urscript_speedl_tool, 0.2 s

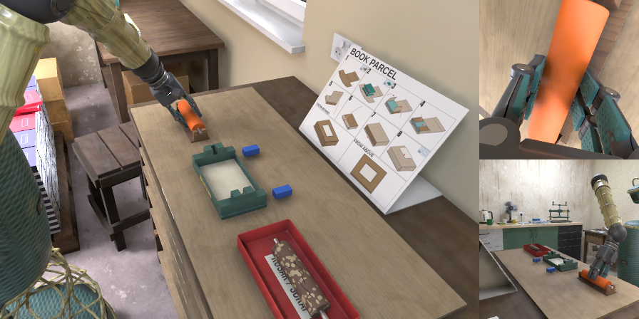R -151 624 1058, 48 85 21, -79 52 -34, 41. Camera 675, 1 60 80, 100 -1 0

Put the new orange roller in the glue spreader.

speedl(in_tool([0.007, -0.059, -0.094, 0.00, 0.00, 0.00]), a=5)
rq_move(184)
